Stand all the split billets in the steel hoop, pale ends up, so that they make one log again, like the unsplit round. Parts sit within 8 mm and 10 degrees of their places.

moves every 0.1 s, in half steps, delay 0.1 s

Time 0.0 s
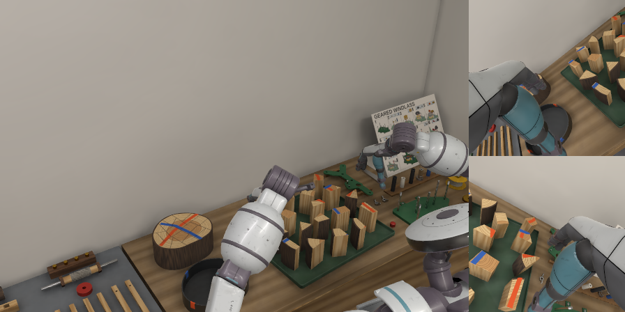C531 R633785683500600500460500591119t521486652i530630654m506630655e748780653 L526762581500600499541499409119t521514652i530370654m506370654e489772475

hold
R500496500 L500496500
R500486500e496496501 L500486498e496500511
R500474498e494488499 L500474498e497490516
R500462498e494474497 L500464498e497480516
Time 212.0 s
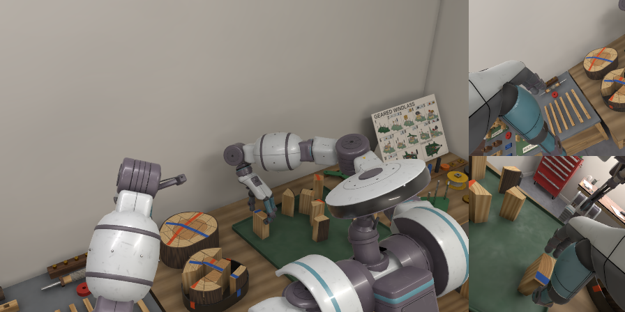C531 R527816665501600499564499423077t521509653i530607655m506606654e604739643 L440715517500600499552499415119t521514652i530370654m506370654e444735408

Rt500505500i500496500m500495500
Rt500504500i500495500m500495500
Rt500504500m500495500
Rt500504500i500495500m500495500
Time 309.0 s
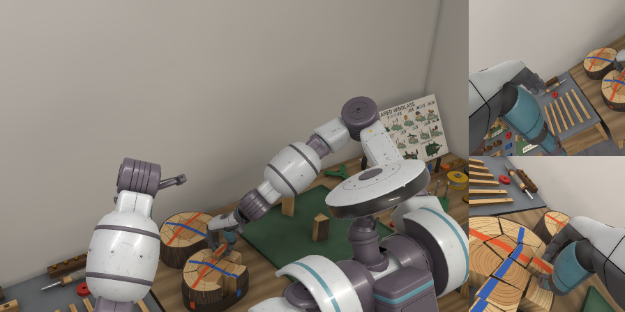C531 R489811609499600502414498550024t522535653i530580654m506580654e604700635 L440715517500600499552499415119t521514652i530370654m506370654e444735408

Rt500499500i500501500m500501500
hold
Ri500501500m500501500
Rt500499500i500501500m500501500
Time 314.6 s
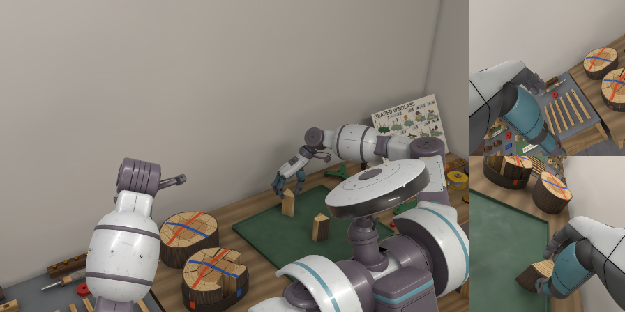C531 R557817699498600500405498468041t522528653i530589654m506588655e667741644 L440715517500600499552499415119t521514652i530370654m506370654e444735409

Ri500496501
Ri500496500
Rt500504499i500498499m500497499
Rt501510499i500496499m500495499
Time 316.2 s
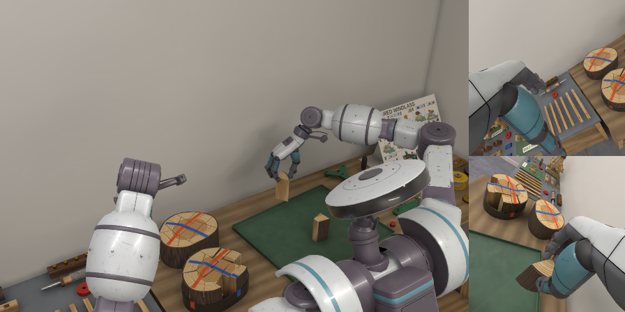C531 R547784679499600500405499468035t521530653i530584654m506586654e671726641 L440716517500600499552499415119t521514652i530370654m506370654e444735408

R441498378e487482502
R441500378e484480501
R440500380e473476503
R442500380500498502500e465472504
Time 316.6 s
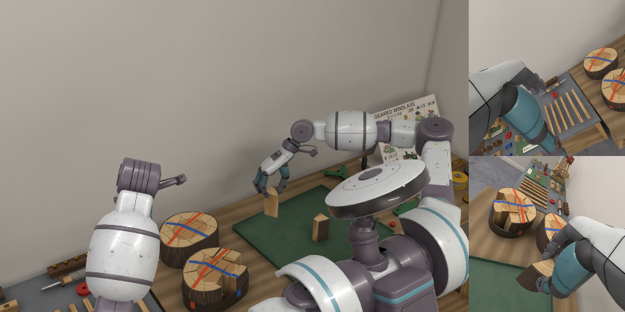C531 R535784653499600500405499468035t521530653i530584654m506586654e669722641 L440715517500600499552499415119t521514652i530370654m506370654e444735409

R441500378e459472505
R440500380e448470505
R440504380e442464504
R442506380e433462502
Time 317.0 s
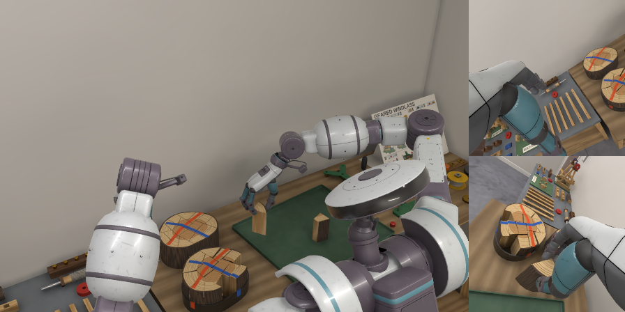C531 R522784628499600500406499467035t521530653i530584654m506586654e660715642 L440715517500600499552499415119t521514652i530370654m506370654e443736409

R447512387e429462500
R453518400e429472500
R461516420e440474497
R472514440498498502500e450484497
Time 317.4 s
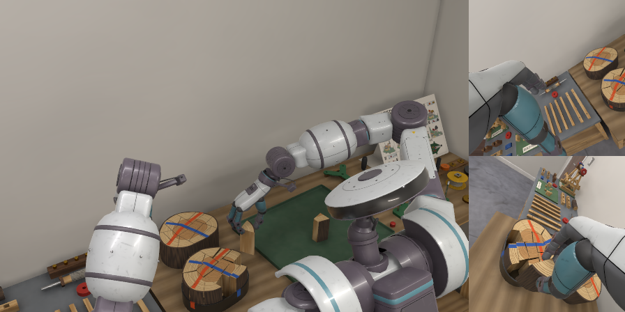C531 R512787606499600500406499467035t521530653i530584654m506586654e645707642 L440715517500600499552499415119t521514652i530370654m506370654e443736409

R485508469
R496502489
hold
hold
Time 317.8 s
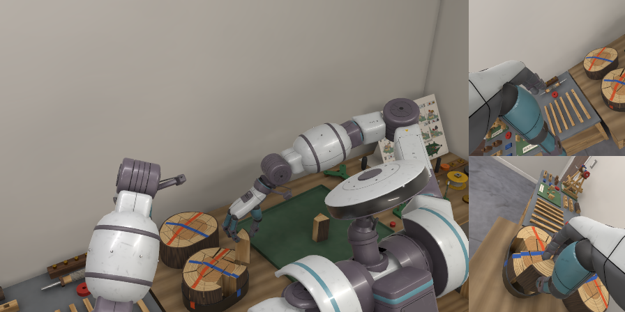C531 R509789600498600499406498466035t521530653i530584654m506586654e638705641 L440715517500600499552499415119t521514652i530370654m506370654e444735409

R498508500502504500500
R496516497504508501500
R498526498
R500532500
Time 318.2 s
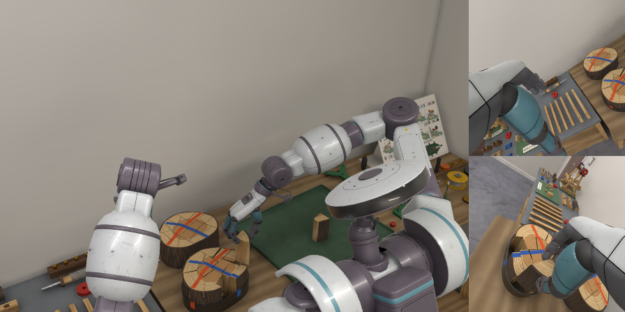C531 R508790600498600501405498469035t521530653i530584654m506586654e637704641 L440715517500600499552499415119t521514652i530370654m506370654e444735409

R498542500500502500500e485508503
R496546499e479508502
R494544499e479508502
R492538499500502500500e481510503
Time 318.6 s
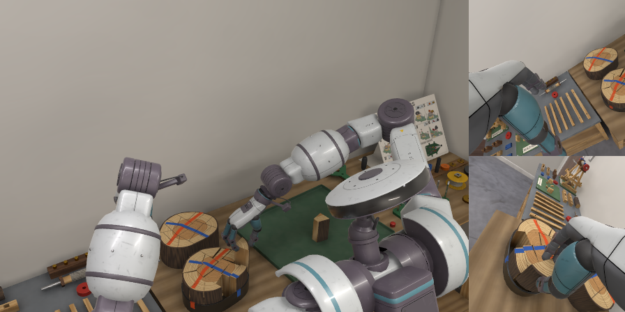C531 R508800599498600501404498470035t521530653i530584654m506586654e634705642 L440715517500600499552499415119t521514652i530370654m506370654e444735409

R492520499e486506501
R494510497
R496502499
R496502499
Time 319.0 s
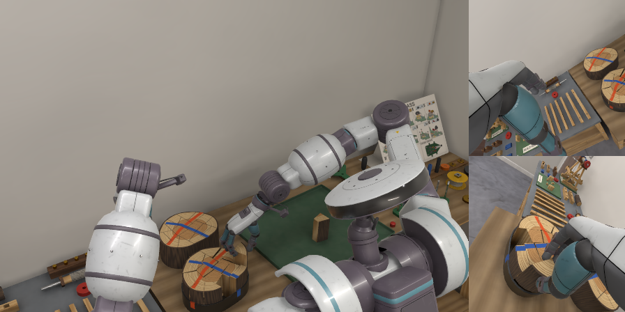C531 R506804599498600501404498471035t521530653i530584654m506586654e631707642 L440715517500600499552499415119t521514652i530370654m506370654e444735409

hold
hold
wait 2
R500502500
R498506500
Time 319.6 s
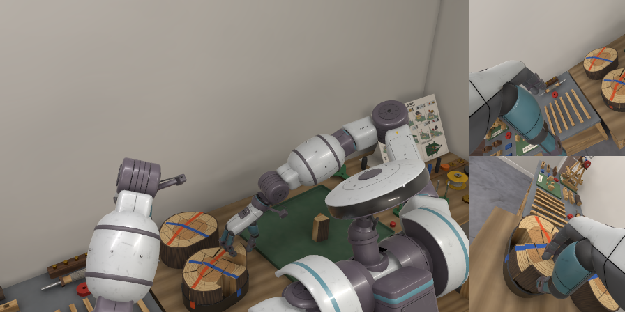C531 R506804599498600501404498471035t521530653i530584654m506586654e631707642 L440715517500600499552499415119t521514652i530370654m506370654e444735409

R498512500
R500514500
R500510500
hold
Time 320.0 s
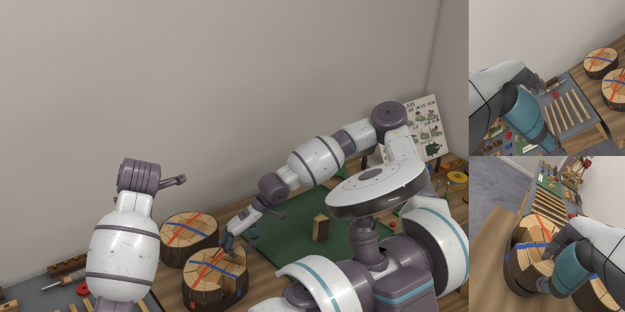C531 R506806599498600501404498471035t521530653i530584654m506586654e630708643 L440715517500600499552499415119t521514652i530370654m506370654e444735409

hold
hold
R500514500502500500500
R502526500
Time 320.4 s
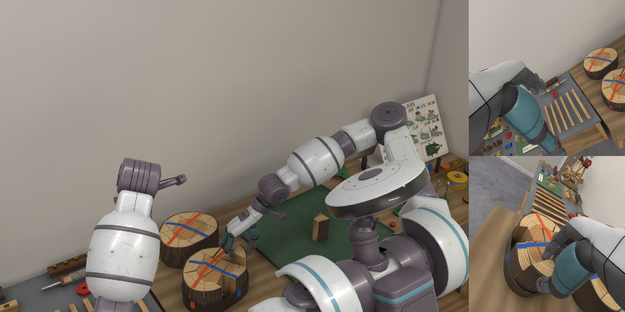C531 R506807599498600501404498471035t521530653i530584654m506586654e630709643 L440715517500600499552499415119t521514652i530370654m506370654e444735409

R502528498
R502518500e498504502
R502508500
hold
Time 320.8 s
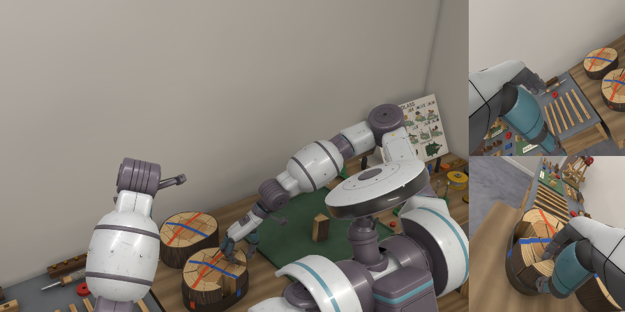C531 R506812599498600502404499471035t521530653i530584654m506586654e629711643 L440716517500600499552499415119t521514652i530370654m506370654e444735409

hold
Rt500508498i500496499m500497499
Rt500501500i500499500m500499500
Rt500499500i500501500m500501500
hold
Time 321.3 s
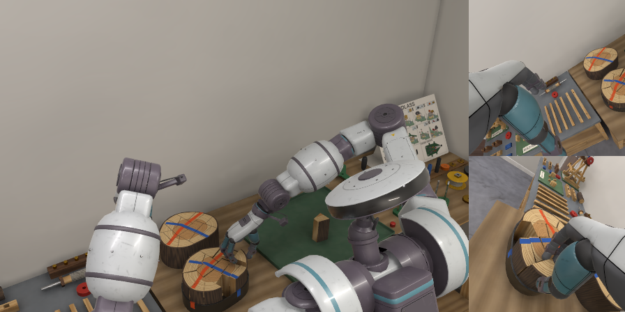C531 R506812599498600502404499471036t521529653i530584654m505586654e629710643 L440715517500600499552499415119t521514652i530370654m506370654e444735409

Rt500499500i500501500m500501500
Ri500501500m500501500
Rt500495500i500505500m500505500
Rt500492500i500510500m500509500
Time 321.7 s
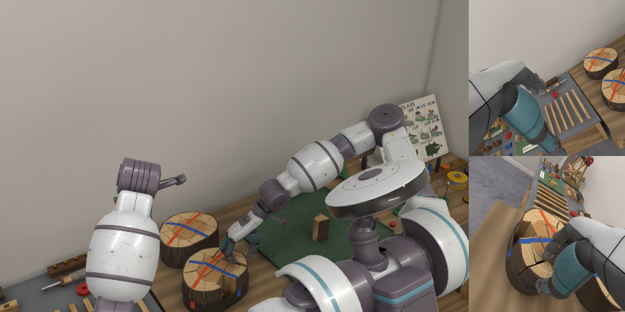C531 R506812599498600502404498471039t521527653i530585654m505588654e629710643 L440715517500600499552499415119t521514652i530370654m506370654e444735409

Rt500490500i500512501m500510500
hold
hold
Rt500499500
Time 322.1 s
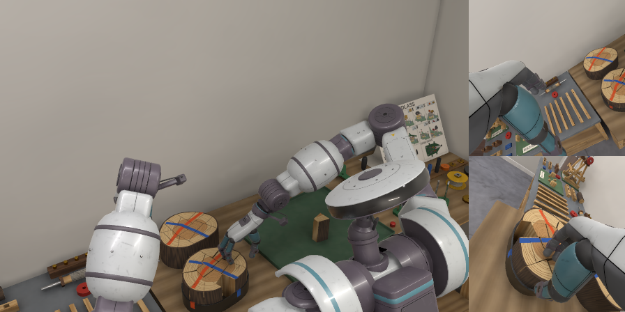C531 R506812599498600502404499471059t521518653i530597655m505598654e629710643 L440715517500600499552499415119t521514652i530370654m506370654e444735409

Ri499501500
hold
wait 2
R502482502
R505452505500496500500
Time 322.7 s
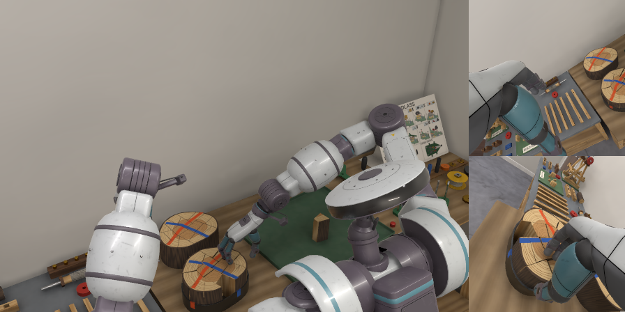C531 R506812599498600502404499471061t521517653i529599655m505599654e629710643 L440715517500600499552499415119t521514652i530370654m506370654e444735409

R527436521500492500500
R561446543500490498500e591504500
R590466565498488498500e620528501
R602484577498486500500e626548498
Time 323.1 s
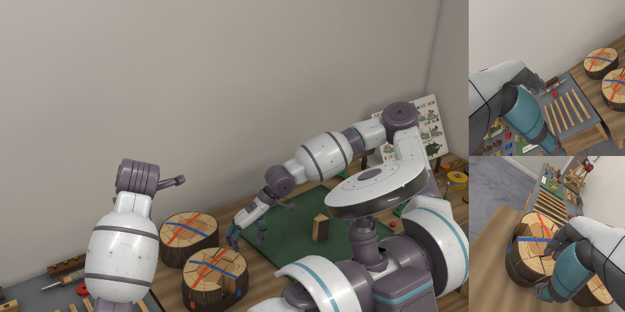C531 R514800605498600503406499466061t521517653i529599655m505599654e639709643 L440716516501600499552499415119t521514652i530370654m506370654e444735408

R606500580498486500500e627556492 Le497502504
R604502579498486498500e616552486
R604504577498488498500e607550480 Le497504506
R602498579498488498500e600542475
